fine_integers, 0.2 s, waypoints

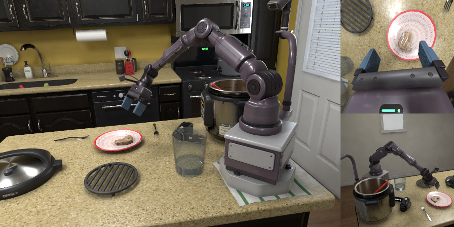R 524 51 1076, 16 60 -79, 96 -27 -1, 94. Camera -214 749 1420, 57 -75 -35, -80 -59 -4
52377,5137,107631,-21035,-15948,-7238,9400

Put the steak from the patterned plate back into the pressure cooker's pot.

54267,6102,104626,-20790,-16138,-7283,9400
